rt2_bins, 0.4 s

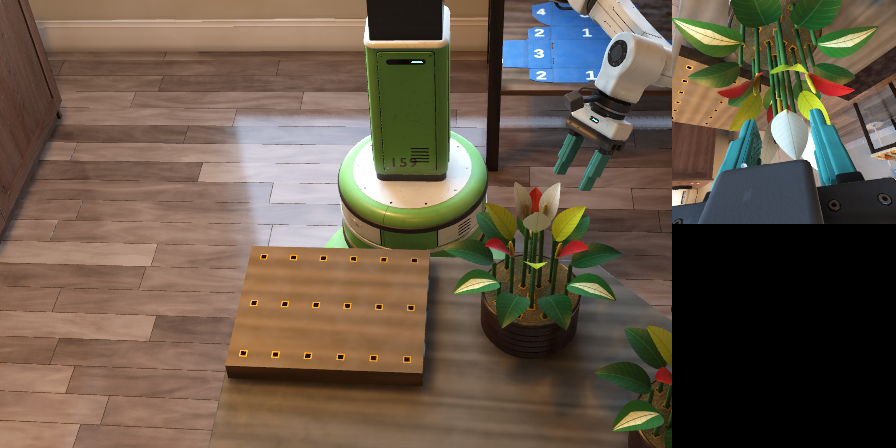R 605 336 1097, 38 -38 -84, 71 70 0, 47. Base. Camera 1972 163 2351, -70 -13 -71, -10 99 -8

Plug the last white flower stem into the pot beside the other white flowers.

0 122 135 142 127 128 128 0 128 128 128
